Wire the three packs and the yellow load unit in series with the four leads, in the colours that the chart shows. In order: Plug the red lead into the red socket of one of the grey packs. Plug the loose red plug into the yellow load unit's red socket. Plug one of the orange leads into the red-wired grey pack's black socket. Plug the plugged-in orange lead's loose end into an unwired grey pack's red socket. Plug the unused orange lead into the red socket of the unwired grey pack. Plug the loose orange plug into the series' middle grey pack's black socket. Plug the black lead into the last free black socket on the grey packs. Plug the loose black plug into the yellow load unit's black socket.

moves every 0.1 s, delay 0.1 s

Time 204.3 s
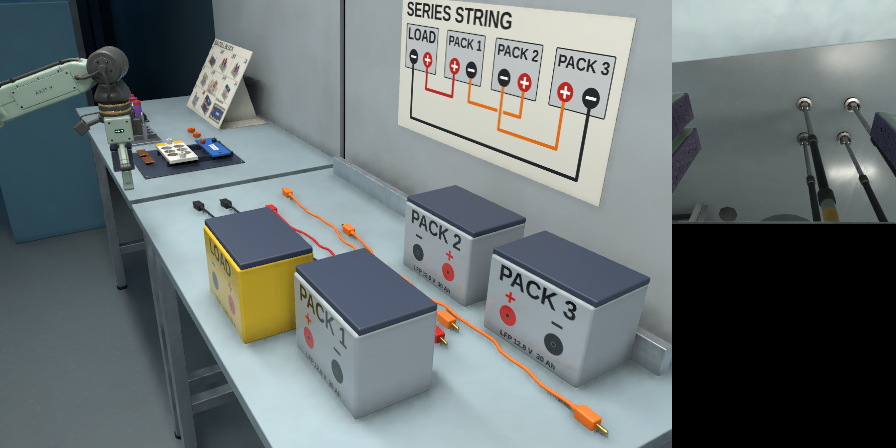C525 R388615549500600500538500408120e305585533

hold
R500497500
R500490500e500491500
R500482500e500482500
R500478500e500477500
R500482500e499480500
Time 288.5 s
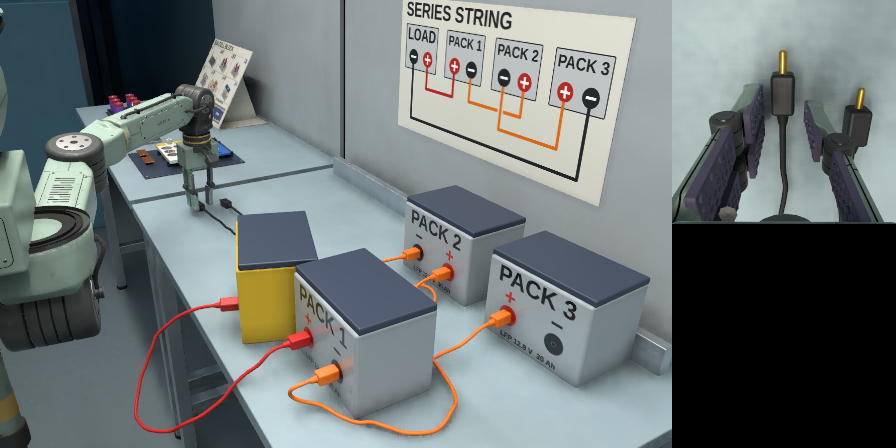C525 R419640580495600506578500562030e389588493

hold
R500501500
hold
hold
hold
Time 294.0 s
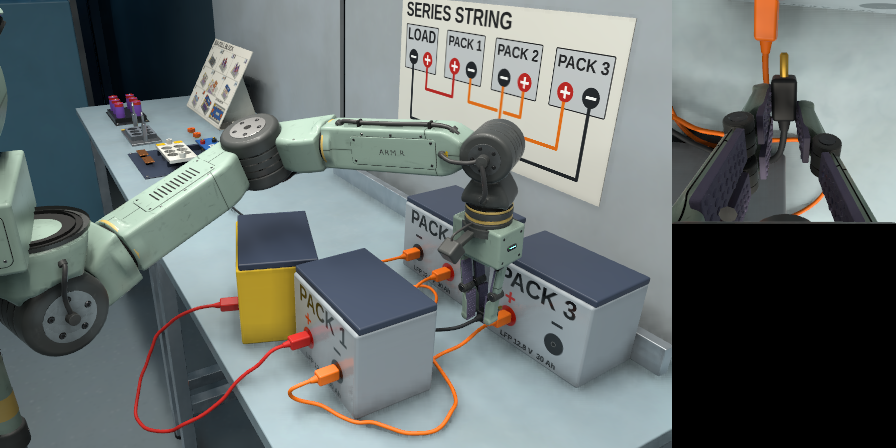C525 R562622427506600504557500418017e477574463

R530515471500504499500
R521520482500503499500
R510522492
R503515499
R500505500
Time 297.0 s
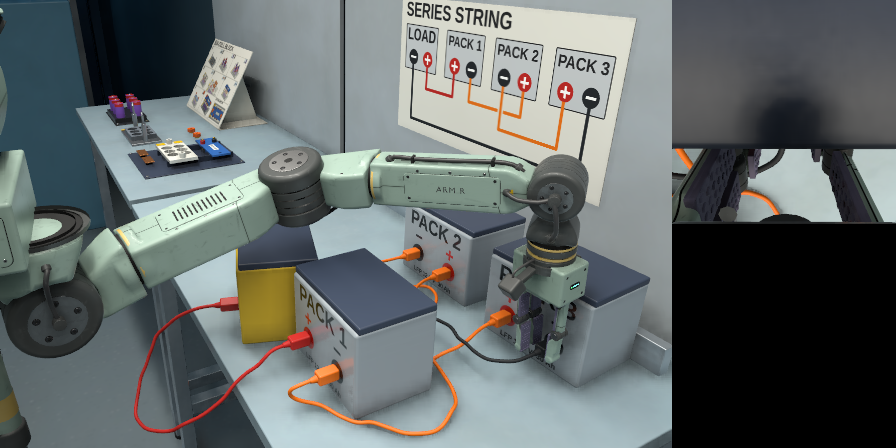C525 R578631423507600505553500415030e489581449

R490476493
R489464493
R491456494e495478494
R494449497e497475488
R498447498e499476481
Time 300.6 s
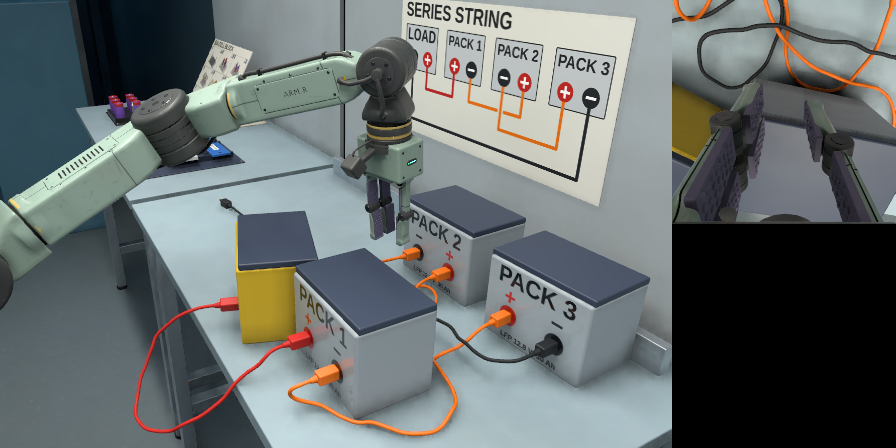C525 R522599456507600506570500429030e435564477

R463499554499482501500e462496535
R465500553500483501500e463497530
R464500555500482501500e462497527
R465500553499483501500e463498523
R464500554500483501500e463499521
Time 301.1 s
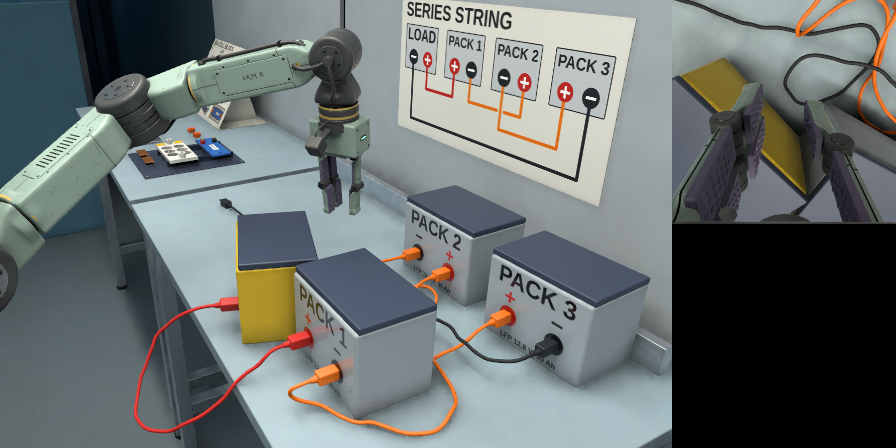C525 R503598484504600507589499454030e414562493

R465500552500483501500e465499517
R465500552500482501500e466499514
R465500553500483500500e468500513
R465500552500483500500e470501511
R465500553500483501500e473502509
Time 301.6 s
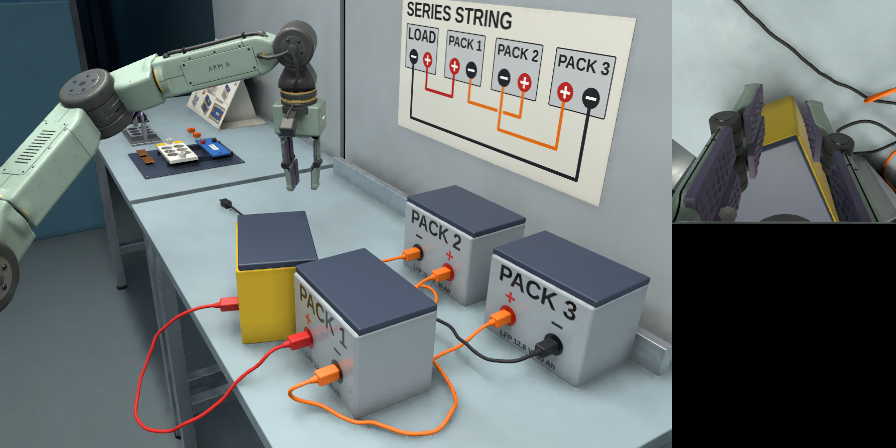C525 R485598511502600508599499483030e397562501

R465500553500483501500e475501507
R465500553501483500500e477501506
R465500552501483500500e480502505
R464500553500483500500e484503504
R465500553500483501500e488502502
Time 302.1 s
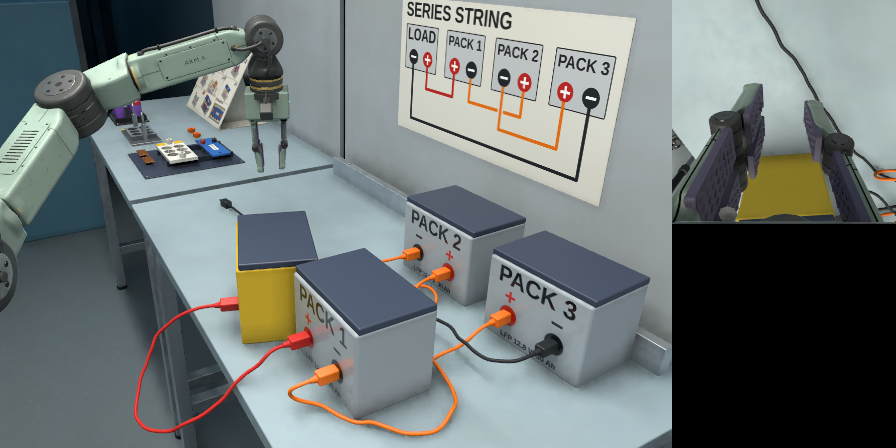C525 R467598538500600507599499513030e386563504

R464501554500482501500e492503502
R465500553501482500500
R465500552501483500500
R465500552501483501500
R465503553500483501500
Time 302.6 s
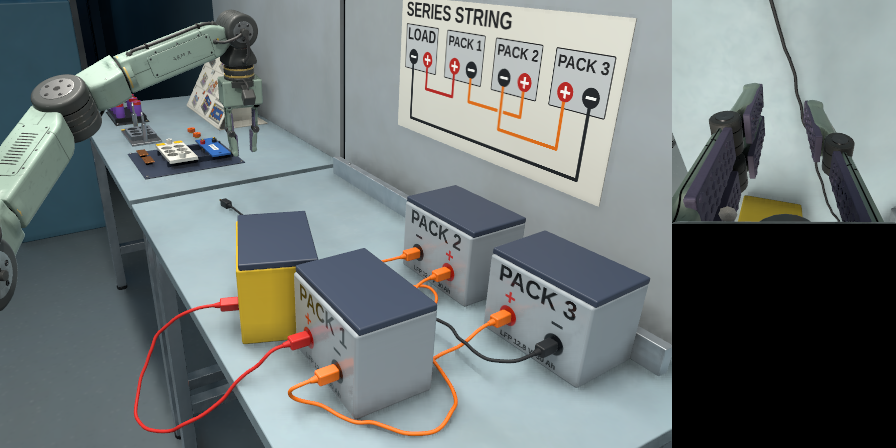C525 R448598566497600506590500544030e386566506

R468512550501484500500
R472524543501486500500
R483540527501491501500e498519506
R493551513501496501500e479519510
R499547503
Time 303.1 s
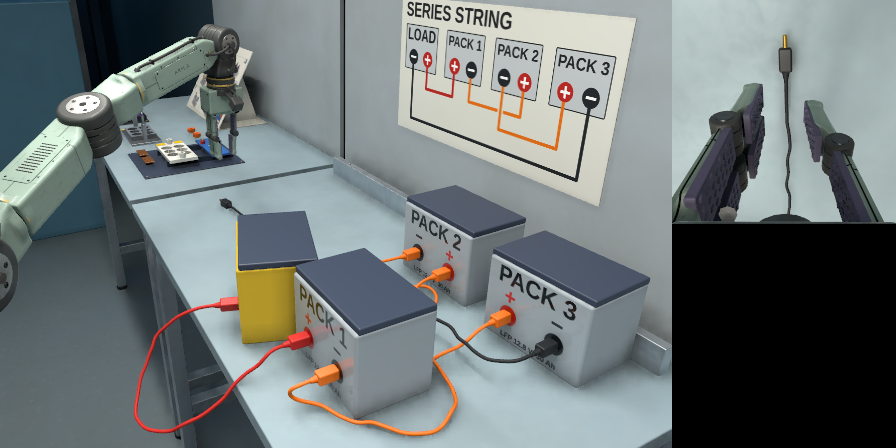C525 R436613584495600506579501561030e389575508

R500534501
R501517500
hold
hold
R501500500
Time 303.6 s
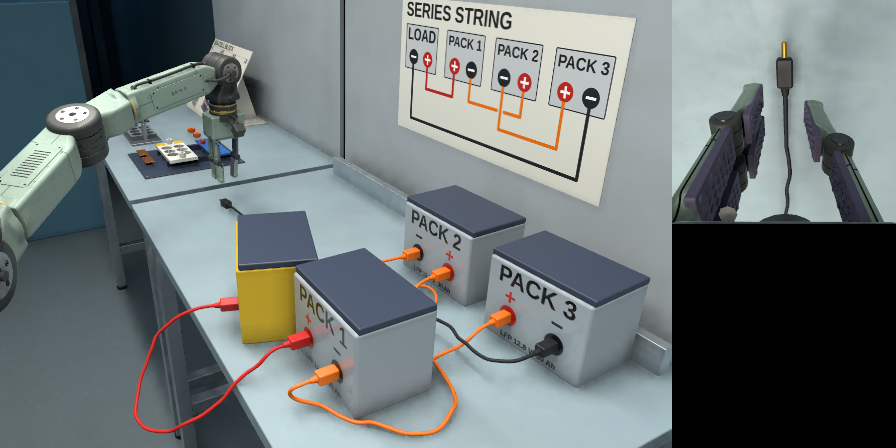C525 R436622584495600506579500561030e384579510

hold
hold
hold
R501500500
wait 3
R500510500
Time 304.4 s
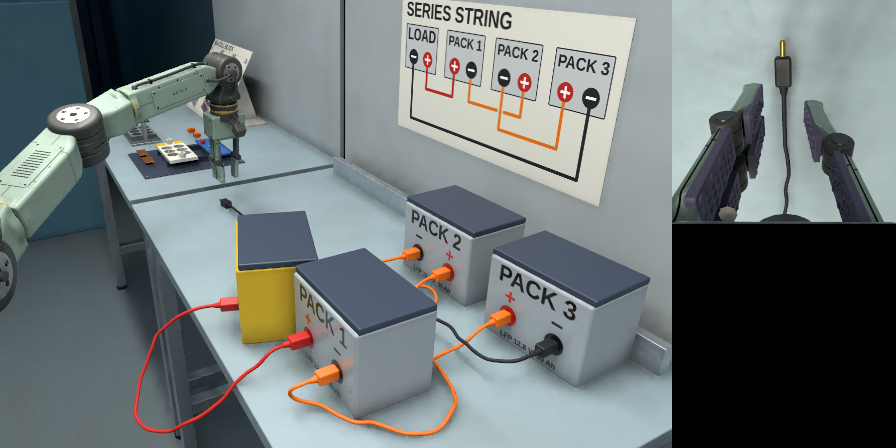C525 R436622584495600506579500561030e385579510

R499521500500499500500
R499529501500498500500
R498529501
R499525501500499499500e493508503
R499520501
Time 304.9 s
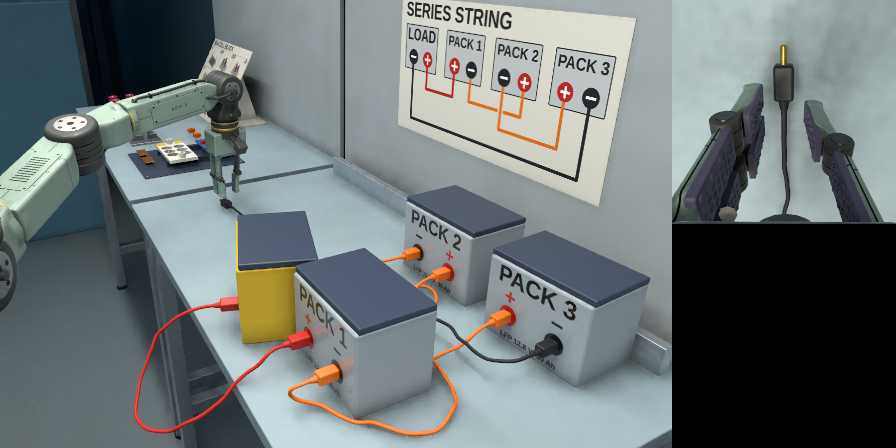C525 R436635584495600506578500562030e381584512

R499516501
R499514500
R500509500
R500504500500500500479
R500502500
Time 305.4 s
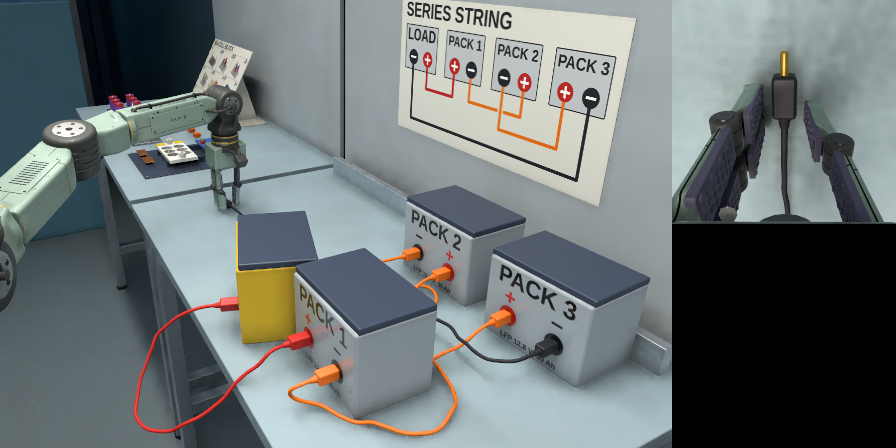C525 R436641584496600506578500563029e379587513

hold
R500501500
hold
hold
R500499500
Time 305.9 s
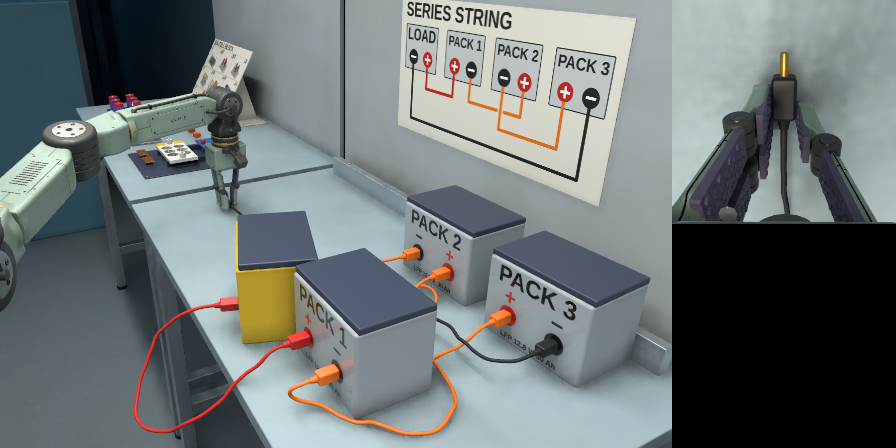C525 R436641584496600506578500563017e379587513

R500490500
R501479500
R501468499
R501465499
R500469500
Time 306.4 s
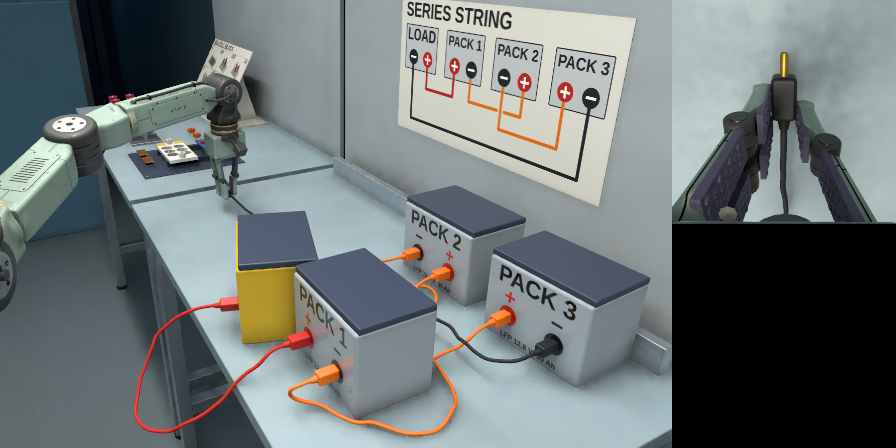C525 R436630584496600506578500562017e382583512

R500476500
R500487500
hold
hold
hold
hold
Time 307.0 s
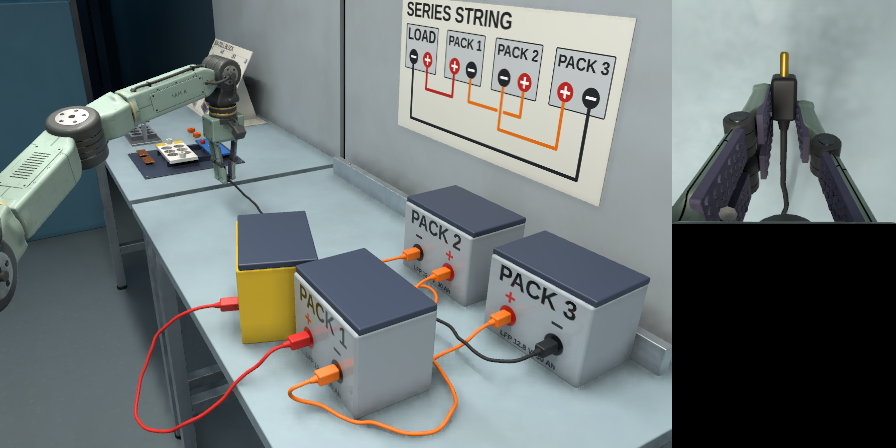C525 R436624584496600506578500563017e384580511

R501499486500507500500e482492500
R501498470500515500500
R500495456500521500500
R500494448499525500500
R501495443499527500500e458490493
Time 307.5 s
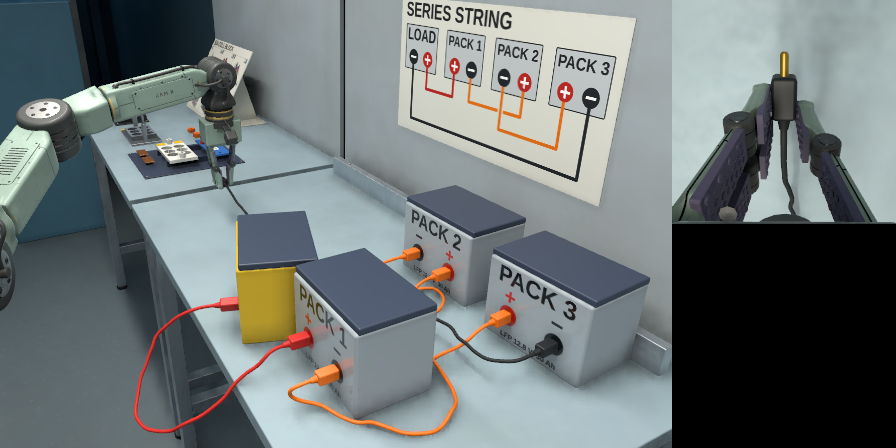C525 R436623568497600508592499540017e367576510

R501495443498528500500e465491492
R501495443498528500500e470493492
R501495444498528500500e477496494
R501495443499528500500e479498494
R501494443499528500500e483499495
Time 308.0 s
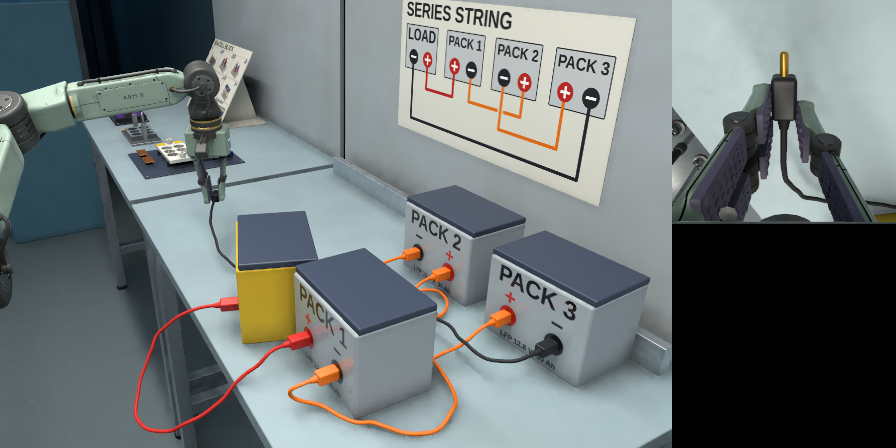C525 R437620540501600509600500491017e351572506

R501495444499528501500e486500496
R501495444499528501500e490500497
R500496444498529500500e491502498
R499495445498532500500e493504499
R498495445499534500500
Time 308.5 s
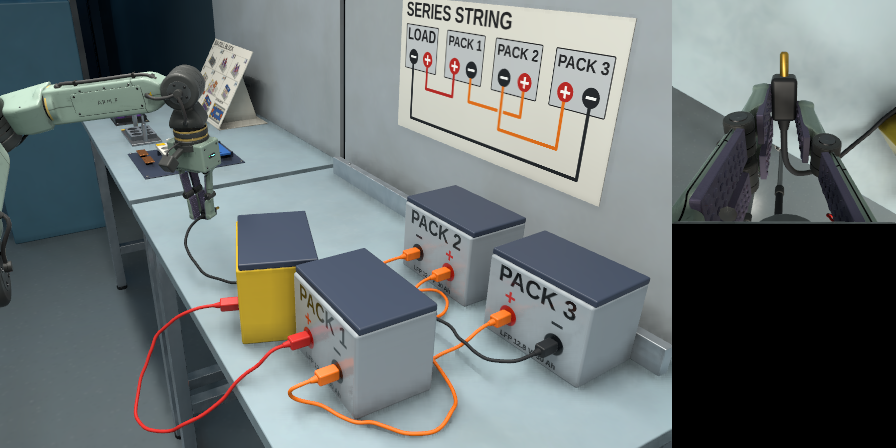C525 R437618511505600507582500443017e345572504

R497496449499534501500
R496498450499536501500
R497500452499535501500e504509505
R501505455499530500500e509508506
R505509461499524500500e514508507
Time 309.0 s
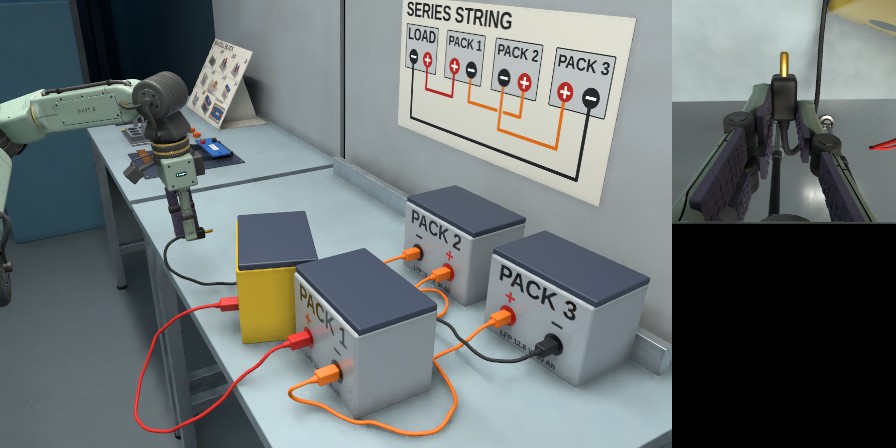C525 R436618486507600504537501407017e346577506

R506510473499515500500e513507506
R506511483499509500500e512505504
R510516487499507500500e514505505
R514522487500507500500
R515525491500505500500
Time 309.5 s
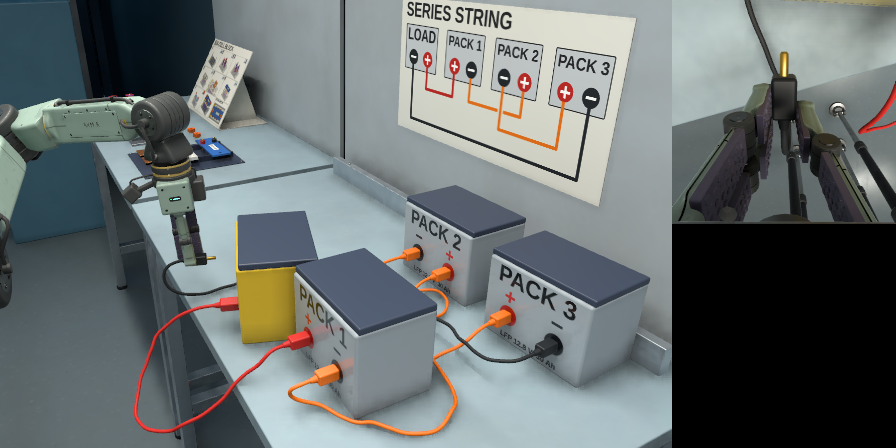C525 R440625476507600501518500402017e354580509

R513522496
R508513499
R503505500
hold
hold
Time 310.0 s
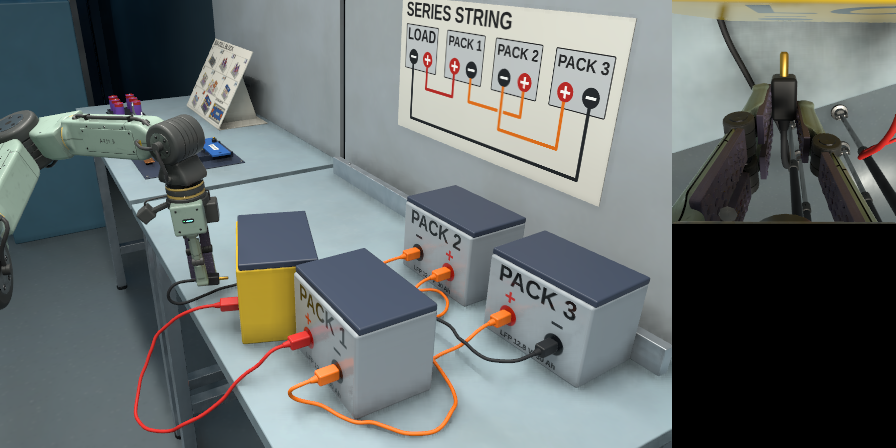C525 R444631475507600501517500401017e358582511

hold
hold
R508500501500501500500
R515500502
R514500502
R509500502
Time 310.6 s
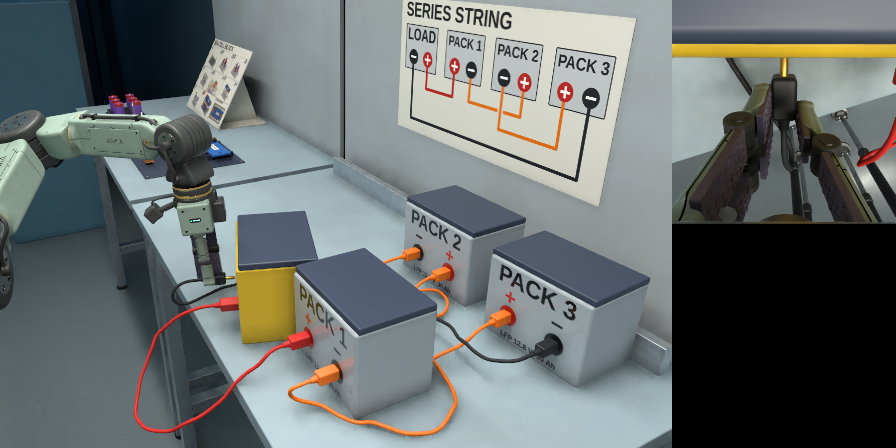C525 R448631476506600501516500401017e362582511

R507499502
R508500501
R509500501
R510501502e508497500
R511501502e508497500
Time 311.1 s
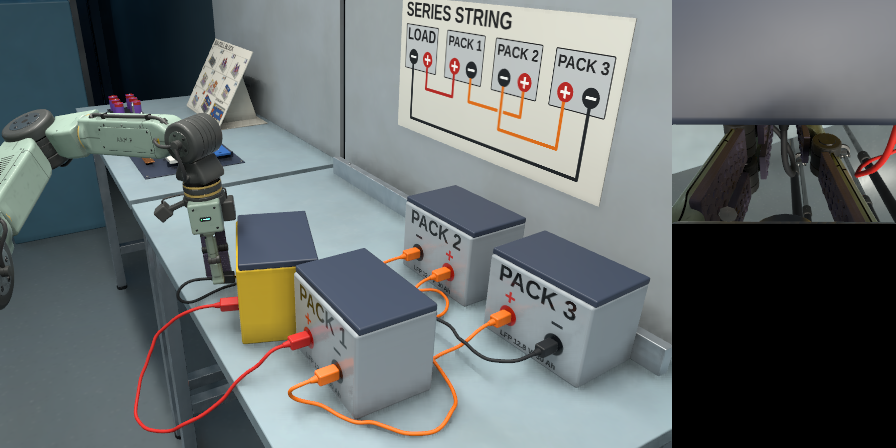C525 R451631476506600501516500401017e366581511

R511501502
hold
hold
R503501500
R499501500
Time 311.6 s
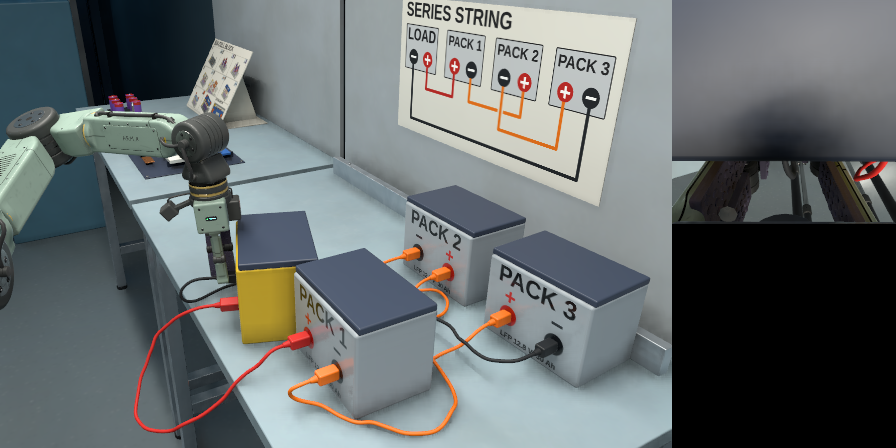C525 R453631476506600501516500401017e367581511

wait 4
R499500499
hold
R498500499
hold
hold
R498500500500501501515
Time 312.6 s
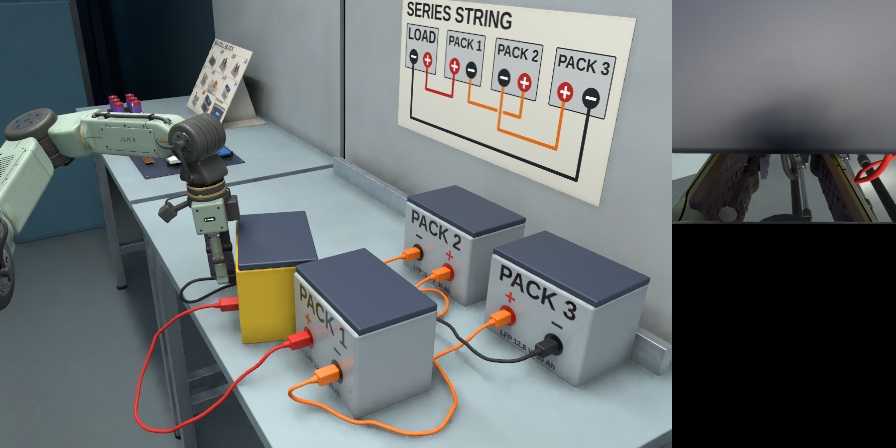C525 R452631476507600501516500401017e366581511

R498500500500501501513
R499500500500500500500
hold
hold
hold
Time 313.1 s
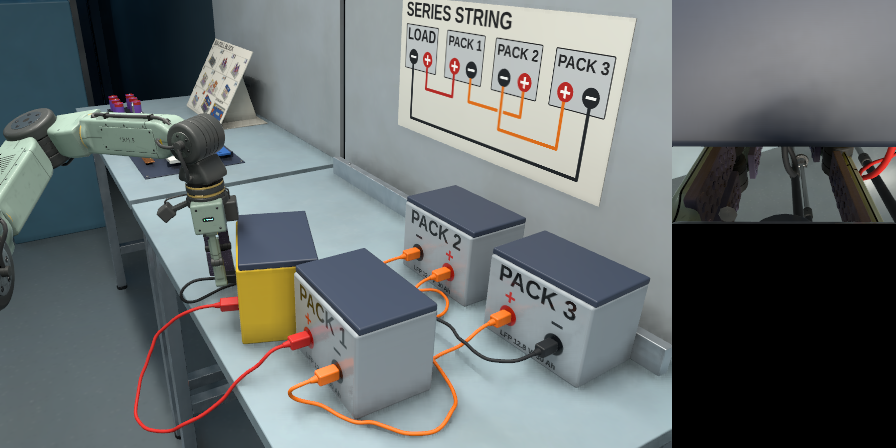C525 R452631476507600501516500401030e366581511

R497494499
R491485498
R483476496
R475470493e479487493
R468470489e473487492
R462473486e469491491
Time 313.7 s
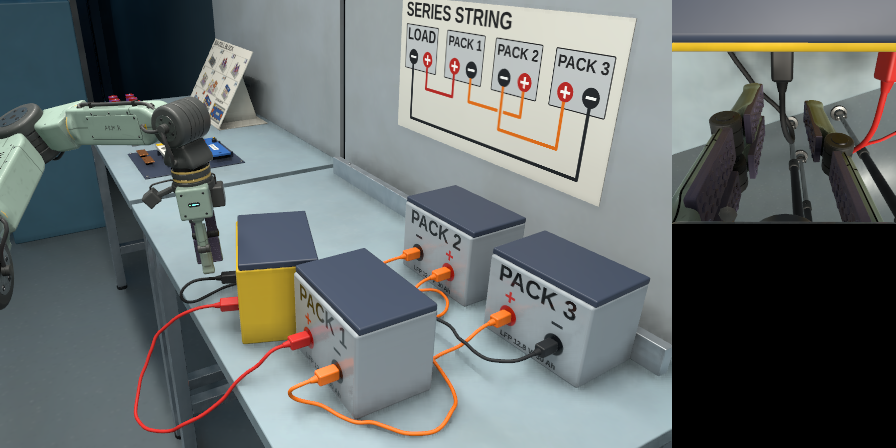C525 R444621474507600502516500401030e357577509

R459476484499500501540e468494490
R457477483
R462479484
R471484487
R482490492
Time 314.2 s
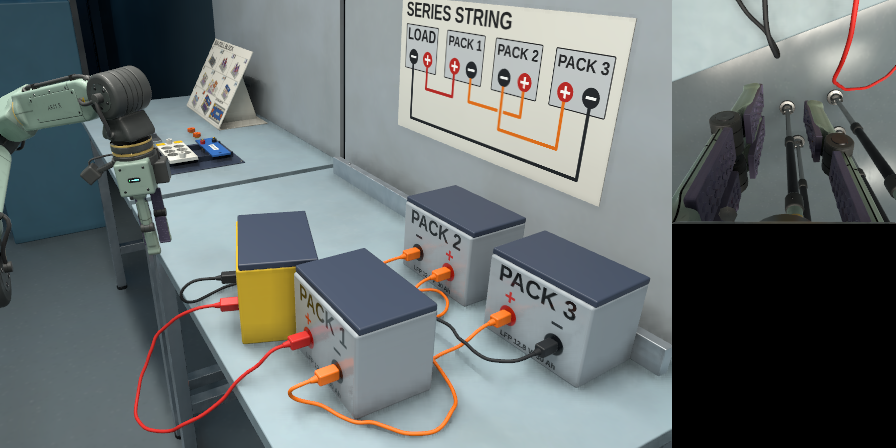C525 R424609466508600501516500401030e342575504

hold
hold
R500501500
R500500500500500500500
hold
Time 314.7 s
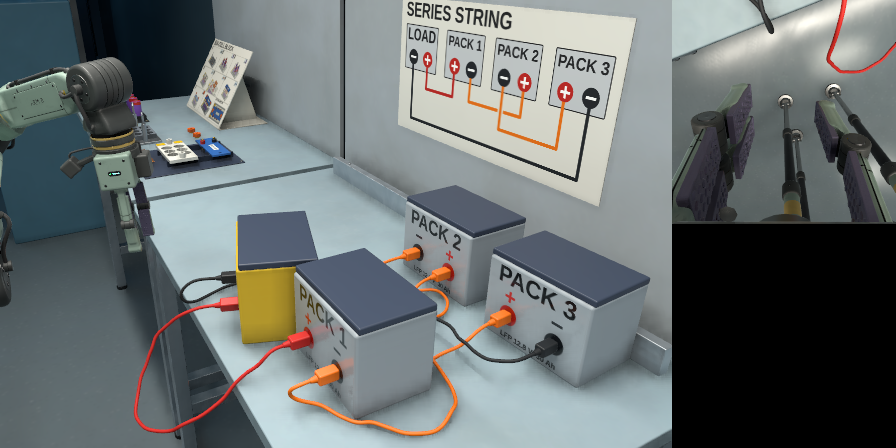C525 R421607465507600501516500401055e341575504

R500500500
hold
hold
hold
hold
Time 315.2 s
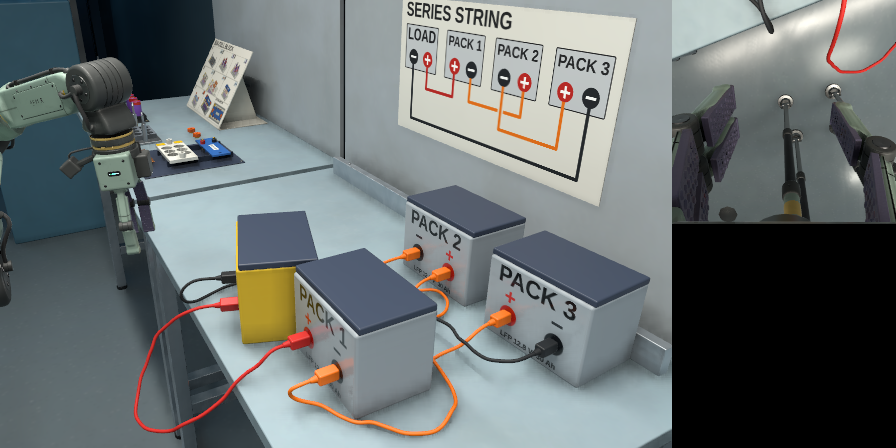C525 R421607465507600501516500401070e341575504

hold
hold
hold
hold
hold
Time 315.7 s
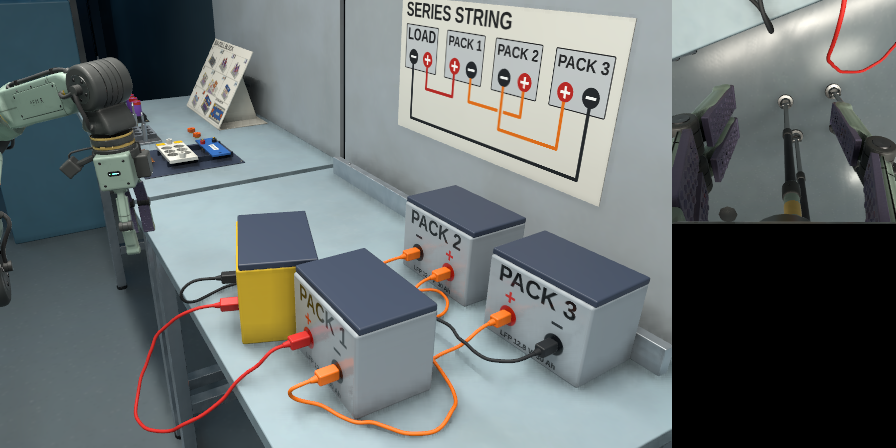C525 R421607465507600501516500401070e341575504

done
